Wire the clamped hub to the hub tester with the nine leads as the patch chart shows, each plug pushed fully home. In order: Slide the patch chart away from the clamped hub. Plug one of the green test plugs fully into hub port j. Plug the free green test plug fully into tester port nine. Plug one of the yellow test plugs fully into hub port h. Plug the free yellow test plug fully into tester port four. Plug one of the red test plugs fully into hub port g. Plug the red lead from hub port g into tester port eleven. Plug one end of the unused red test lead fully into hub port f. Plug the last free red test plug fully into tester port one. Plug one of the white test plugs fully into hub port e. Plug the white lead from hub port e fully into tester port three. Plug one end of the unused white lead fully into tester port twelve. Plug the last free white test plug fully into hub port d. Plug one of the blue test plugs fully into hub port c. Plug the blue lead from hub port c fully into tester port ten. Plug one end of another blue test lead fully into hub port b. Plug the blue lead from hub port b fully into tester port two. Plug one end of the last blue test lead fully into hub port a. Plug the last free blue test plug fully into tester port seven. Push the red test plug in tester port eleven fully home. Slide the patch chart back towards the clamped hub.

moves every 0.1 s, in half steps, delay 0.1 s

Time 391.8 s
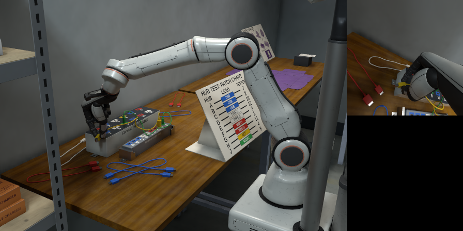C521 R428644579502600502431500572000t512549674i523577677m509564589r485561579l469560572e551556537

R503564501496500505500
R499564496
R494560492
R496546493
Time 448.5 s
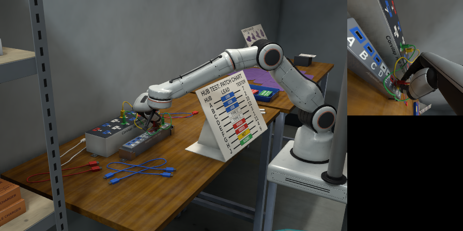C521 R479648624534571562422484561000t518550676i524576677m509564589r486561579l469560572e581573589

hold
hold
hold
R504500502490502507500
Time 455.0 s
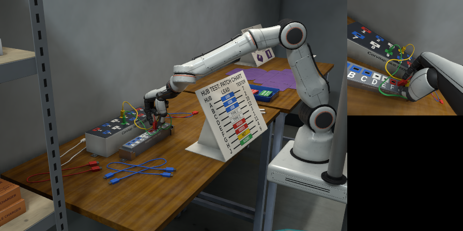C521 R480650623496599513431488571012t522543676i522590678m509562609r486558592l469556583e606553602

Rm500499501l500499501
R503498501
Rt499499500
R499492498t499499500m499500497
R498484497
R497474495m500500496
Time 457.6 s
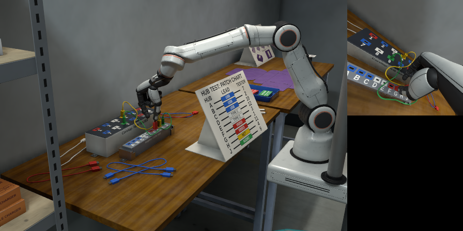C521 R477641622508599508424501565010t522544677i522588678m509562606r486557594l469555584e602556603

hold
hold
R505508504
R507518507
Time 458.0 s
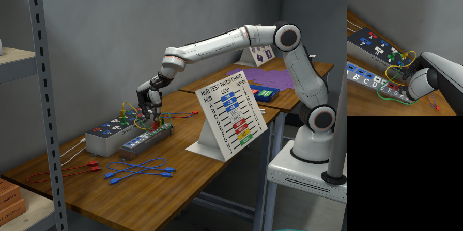C521 R477642622507599508424500565010t522544677i522588678m509562606r486557594l469555584e602555603

R510528510
R512530511
R510524510
R507514507
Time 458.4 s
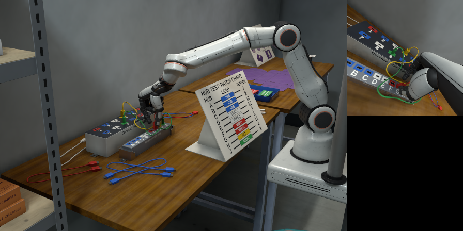C521 R478649624507599508424500565010t521544677i522588678m509562606r486557594l469555584e602555604

R505506504
hold
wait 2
R503496501t500501500i500495500
hold
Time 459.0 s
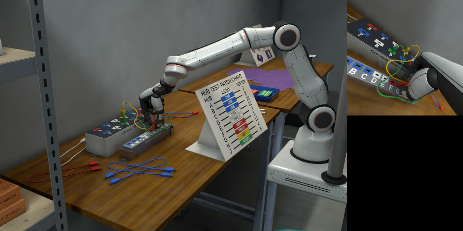C521 R479650624507599508424500565009t521544677i522587678m509562606r486557594l469555584e602555604

Ri500494500
Ri501494500
Ri501494500
Ri501494500
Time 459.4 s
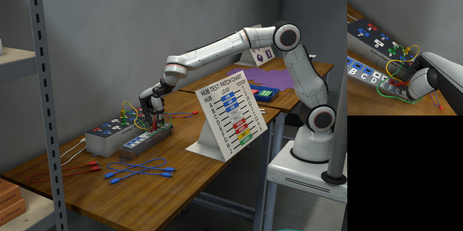C521 R479649624507599508424500565005t521544677i523579679m509562606r486557594l469555584e602555604

Ri501494500
Ri501494499
Ri501494499
Rt500507498i500495498m500500499
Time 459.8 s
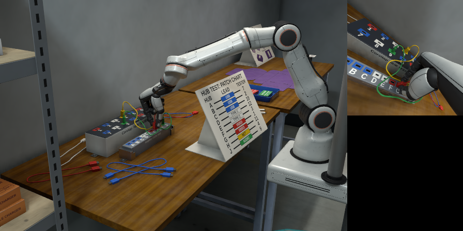C521 R479649624507599508424500565003t521544677i524574679m509562606r486557594l469555584e602555604

Rt501514496i502489496m500500496r500500497l501501497
R503500501t502520494i503482493m500499495r500500496l501501496
Rt502520494m500500495r500500496
Rm500500495r500500496l501501496
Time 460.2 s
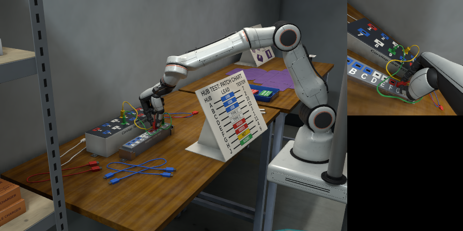C521 R479650624507599508424500565000t521546676i524573678m509561601r486557590l470556581e602555604

Rm500500496r500500496
Rm500500496r500501496l501501497
Rt502522494i503480492m500500496r500501496l500501497
R503498501t502524493i503478491m500500496r500501496l500501497
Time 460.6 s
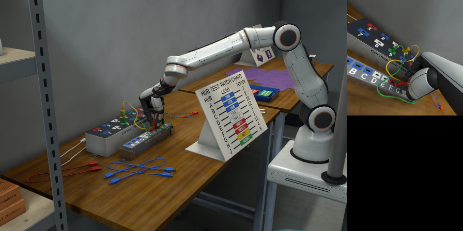C521 R479650624507599508424500565000t521547676i524573678m509562595r486558585l470558577e602555604

R504498499i504477491m500500496r499501496l500501497
R504500499m500501496r499501497l500501497
R504504499r499501497
R504506499501500502500m500502498r500502498
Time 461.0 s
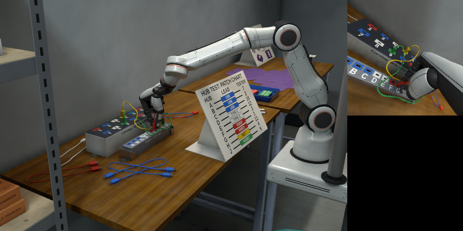C521 R479650624507599508424500565000t521547677i523574679m509563590r486559581l469559573e602555604

R504508499
hold
hold
R506510498t503526491i505474488r499501499
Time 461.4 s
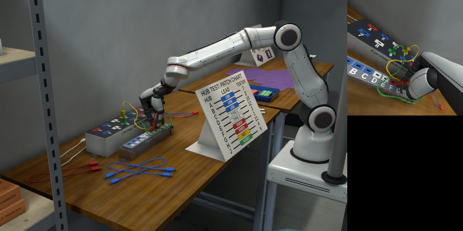C521 R479650624506599509424499565000t521547677i524574679m509564589r486560580l469559573e602555604

R508514497i505473488
R509516499501500502500
R507518500
R507518500
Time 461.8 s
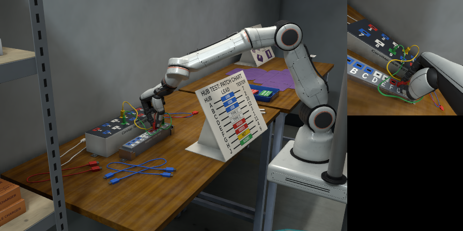C521 R479650624505599510424497565000t521548676i524574678m509564589r485561579l469559573e603555604

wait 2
R507512500t503524492i505475490
R507508500t503522493i504477491
R506504501t503521493i504478491
R506502501t503520494i504479491
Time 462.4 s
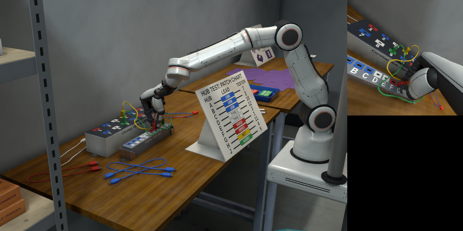C521 R479650623505599510424497565000t521548676i523574679m509564589r485561579l469559573e603555604

Rt503519494i504479492
Rt502519494i504480492
hold
R504502499t501518494
Rt501514496i501485494
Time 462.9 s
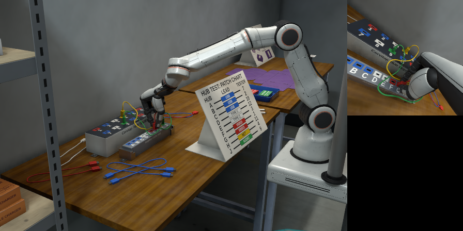C521 R479650624505599510424498565001t522547677i525574679m509564589r485561579l469559573e603555604

R503500498t500505499i500495498
R503498498t500499500i500501500
Ri500501500
R504498499t500498500i500501500
Rt500497500i500501500
R503496501t500495500i499506499m500499502r500499502l500499502
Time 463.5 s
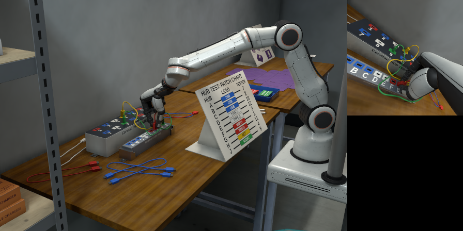C521 R479650623506599510424498565004t522546677i525578679m509564589r485561579l469559573e603555604

Rt500493500i498515499m500499508r501496504l500499504
R502492499t500496500i497514498m500499505r500497508l500498504
R501486497t499500500i498507500m500499509r500499505l501498508
R498478497t500503500i498500500m500501506r500500504l501498506
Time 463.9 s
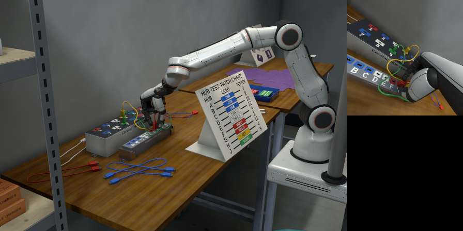C521 R479649623506599509424498565016t521539677i523591677m509563595r486557586l469557577e603555604

R495472493t500504500r500500503l500501504
R494464492m500500503r500500503l501500503
R493448490m500500503r500500503
R493434490r500500503
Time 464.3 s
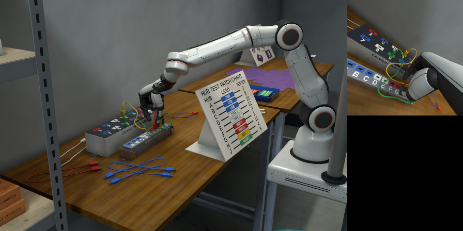C521 R478642622506599509424498565012t521543677i522590678m509563602r486557590l469557583e604555603

R496420491m500500503r500500503l501499501
R497418492
R497424495r500500502
R499442496r500500501
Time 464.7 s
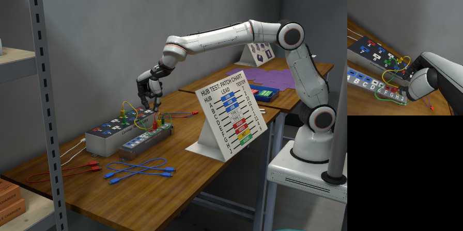C521 R476626620505599510424498565012t521543677i522590678m509562605r486557593l470555585e604554603

R502466499
hold
hold
hold
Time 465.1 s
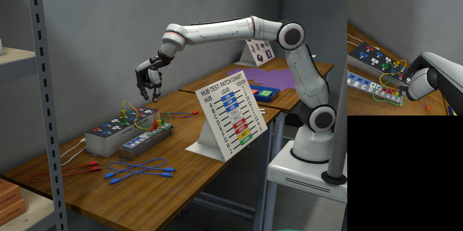C521 R476620619506599510424498565012t521543677i522590678m509562605r486557594l470555585e604554602

R503498501
R503488501e497490499
R503472501e497474499
R503456501e500462500
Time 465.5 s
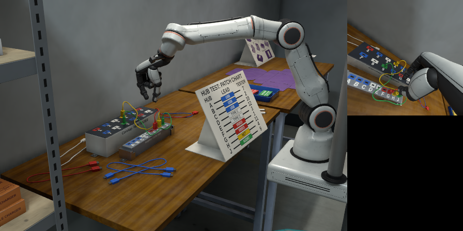C521 R476617619506599510424498565012t521543677i522590678m509562605r486557594l470555585e604552603

R503448501e500460500
R503450501e499460498
R503456501e499460498
R503460501e499460498
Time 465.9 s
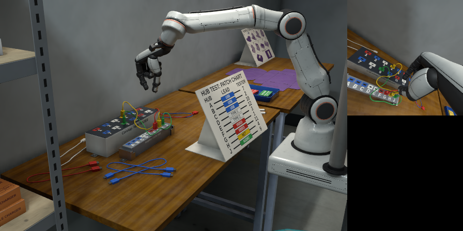C521 R476607619506599510424498565012t521543677i522590678m509562605r486557594l470555585e604543602

R503470501e500460500
R504486502m499500500e500476500
hold
Ri501499500
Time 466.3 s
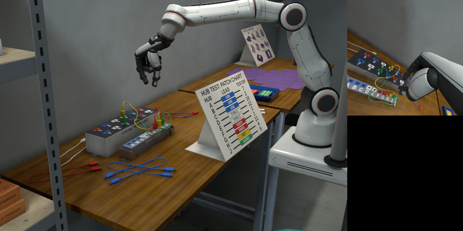C521 R476603619506599510424498565012t521543677i522590678m509562605r486557594l470555585e604537603

R503496501
hold
R504498502500504500500
R511504512500518500500
R518514526498532501500
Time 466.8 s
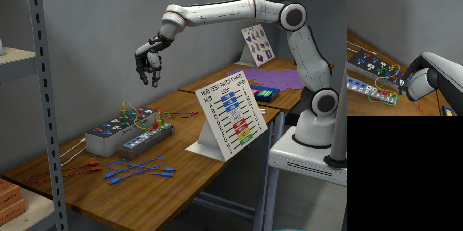C521 R476603620506599509426498567011t521543677i523589678m508562605r486557594l470555585e604538602

R527524540498548501500
R531528549498560501500m499500500
R533530552497566499500
R533530552499566498500
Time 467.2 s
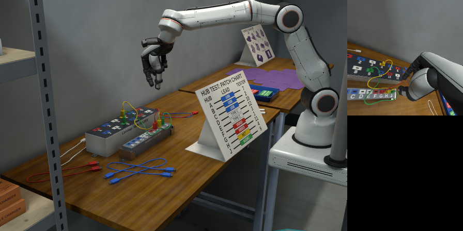C521 R481609628507600504457499590011t521543677i523589678m508562605r486557594l470555585e599540603

R533530552500568500500
R535530551500566500500m499500500
R536532553499566498500i501501500
R535532551499566498500
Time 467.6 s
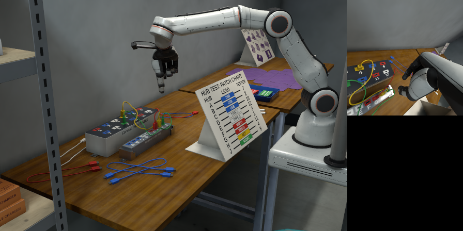C521 R489616639506600499506501600011t521543677i523589678m507562605r486557594l470555585e590546606

R535532551500566500500m499500500
R535532551500566500500i501501500
R536532553500566500500m499499500
R535532551500566500500m499499500
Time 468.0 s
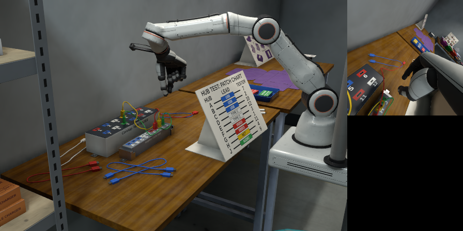C521 R495623650503600496553502585011t521543677i525589678m506562605r486557594l470555585e582553612

R537532550500566500500i501501501
R537532550500568500500m499500500
R536532553500568500500m499500500
R535532551500566500500m499500500
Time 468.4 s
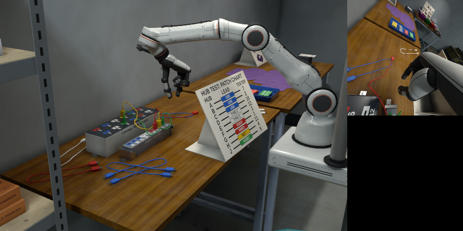C521 R502630661499600496588503547011t521543677i526590679m505562606r486557594l470555585e576561622

R537532550500564500500m499500500
R537532550501566502500m499500500
R537532550501566502500i501500500m499500500
R535532548500564500500m499500500
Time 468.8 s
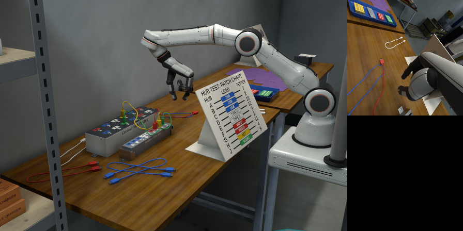C521 R509637672496600498600504499011t521543677i527590679m504562606r486557594l470555585e575568633

R537532550500566500500m499500500
R535530551501566502500m499500500
R535530548503566501500i501500500m498500500
R533530545503562501500
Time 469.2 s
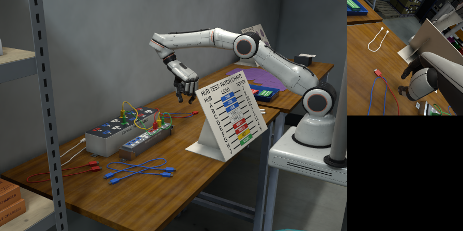C521 R516645683496600501587504451011t521543677i528589679m504562606r486557594l470555585e578572644

R531536542501552502500
R526538535501540502500m499500500
R519536521501522502500i501501500m498500500
R512528511
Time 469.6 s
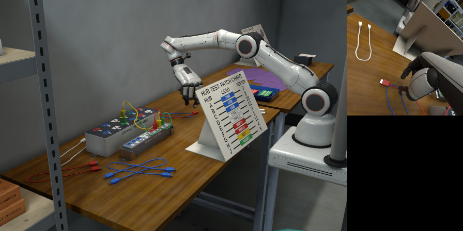C521 R522653692497600504563505423011t521543677i529589679m502562606r486557594l470555585e582573651

R507514503
Ri500501500
hold
hold
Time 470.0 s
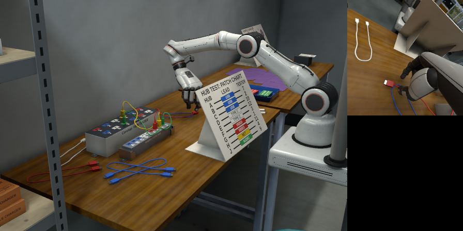C521 R523656693497600504563505422011t521543677i531589678m501562606r486557594l470555585e582572651

R511508509497500499500
R521516517496502498500
R528520520496504498500
R526518516499504498500r499500500
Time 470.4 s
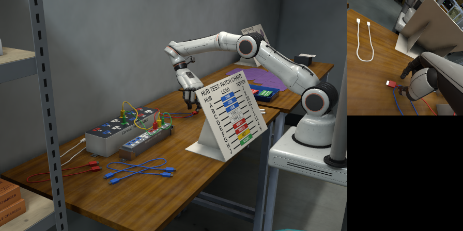C521 R526659695498600502562503422011t521543677i531589678m501562606r486557594l470555585e583574654

R517518510499502498500
R507516503
hold
Rt500499500
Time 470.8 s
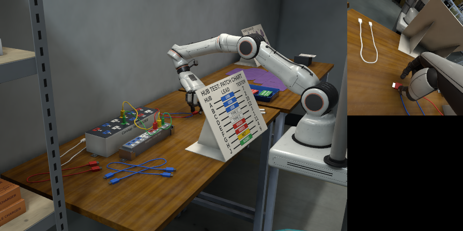C521 R529662697498600502561502421010t521544676i531589678m501562606r485557594l470555585e583575655

hold
hold
R500504500
R497502502t500498501
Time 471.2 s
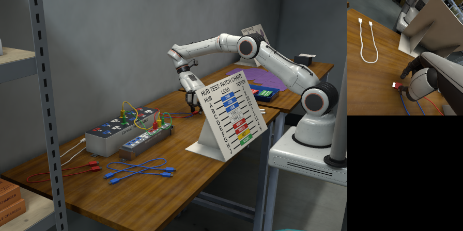C521 R528662697498600502561503421010t521544676i531589678m501562606r485557594l470555585e583575655

R495502503
R495502503
R495504503
R495504503
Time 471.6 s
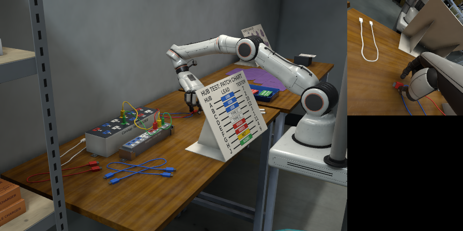C521 R527662698498600502561502421012t521542677i531589678m501562606r485557594l470555585e582578656

hold
hold
hold
Rt501501500
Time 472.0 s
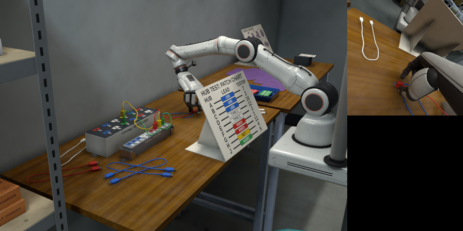C521 R526663698498600502561502421012t521542677i531589678m501562606r485557594l470555585e582579656

Ri505497500m501500500
Ri505496500m502500500
Ri502497500m503500500
Ri501497500m503500500r501500500
Ri500497500m503500500
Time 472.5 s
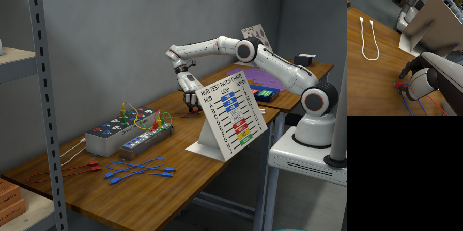C521 R526663698498600502561502421010t521542677i535585678m504562606r485557594l470555585e582579656

Ri500497500
Ri499496500m502500500
Ri499496499
Ri498495499
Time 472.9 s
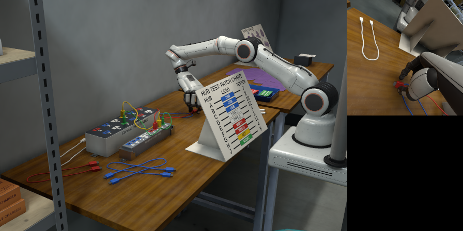C521 R526663698498600502561502421008t521542677i535581679m507562606r486557594l470555585e582579656

Ri498494498
Ri498495499m501500500
hold
Ri498497499
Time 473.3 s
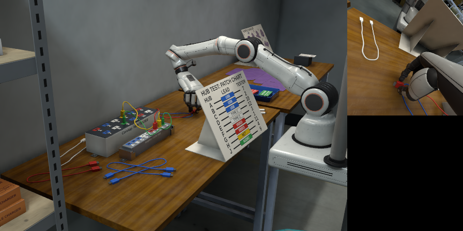C521 R526663698498600502561502421005t521542677i533575677m508562606r486557594l470555585e582579656

R503502501i498496498
R503504501504500502500i498496498
R502504499506500505500
R499502498507500507500i499499499
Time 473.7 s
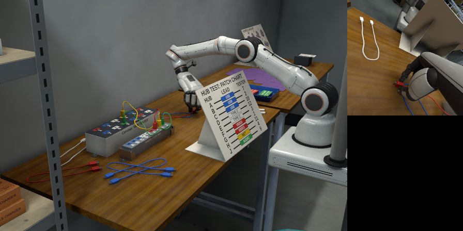C521 R526664699498600503561504421004t521542677i531572675m508562606r486557594l470555585e582577655

R500502500507500507500i499501500
R500502500505500504500i499502501
R500502500502500503500i499501501
R498502501501500502500
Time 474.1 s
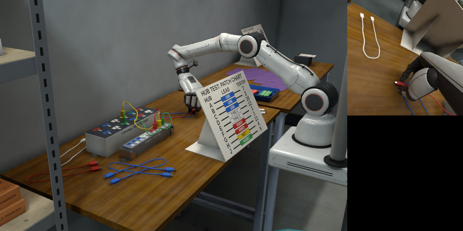C521 R526664699494600508561510421004t522542677i529573676m508562606r486557594l470555585e584573654

R498504501i499501501
Ri500502501
hold
Ri501504501
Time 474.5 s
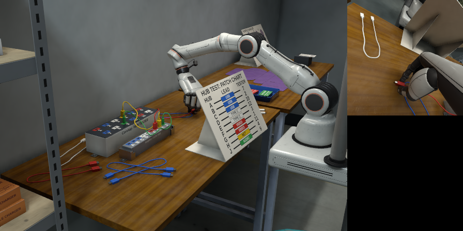C521 R525664699494599508560510421004t522542677i529573676m508562606r486557594l470555585e583573654

R502498499500500500500i502504501
Ri502505502
hold
hold
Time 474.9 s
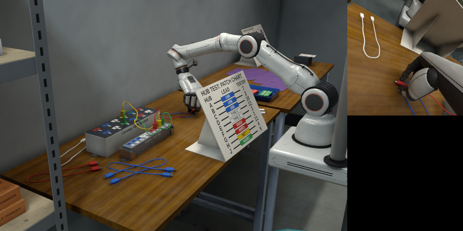C521 R525664699494599508560510421005t522543677i531575677m508562606r486557594l470555585e583573654

Ri499501500
Ri499500500
R503504501i499498499
R503508498i499497499
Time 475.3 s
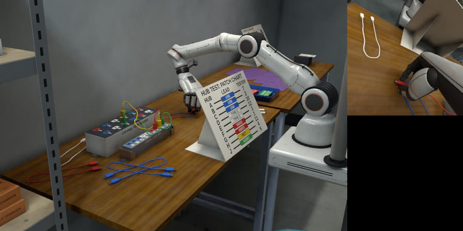C521 R525664699494599508560510421004t522543677i530574677m508562606r486557594l470555585e583573654

Ri499497499
hold
Ri499501500
Ri500501500
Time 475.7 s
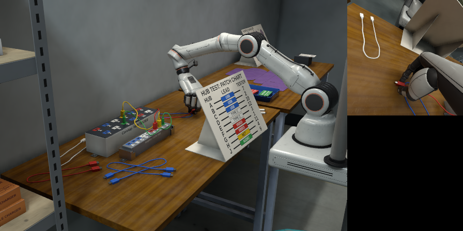C521 R526664699494599508560510421003t522542677i529571675m508562606r486557594l470555585e583573654

hold
Rt500505499i498504501
Rt500511498i495503501m501500497r500500498l500500498
R500502500t501516496i496498499m501499495r500500496l501500496
